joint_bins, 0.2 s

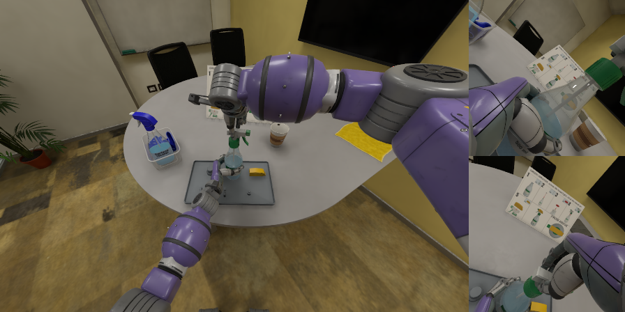R joints 113 17 -95 91 53 -86 93, 573 3 250, 0 1 -100, 96 -27 0, 12, tips 15 33 124, 24 60 125, 7 62 125, -10 42 56. L joints 28 0 -18 78 -42 2 128, 577 -6 84, 55 -82 -14, -83 -56 0, 63, tips 15 -10 124, 21 -91 127, 4 -87 125, -12 -89 122. Torso joints 455. Base. Head 0 48. Camera 155 0 589, 67 0 -74, 0 -100 0

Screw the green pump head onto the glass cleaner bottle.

125 101 130 92 138 88 180 1 128 128 128 128 128 128 128 128 128 128 128 128 128 127 129 127 128 129 128 128 128 128 128 128 128 128 128 128 128 128 128 128 129 128 128 128 128 128
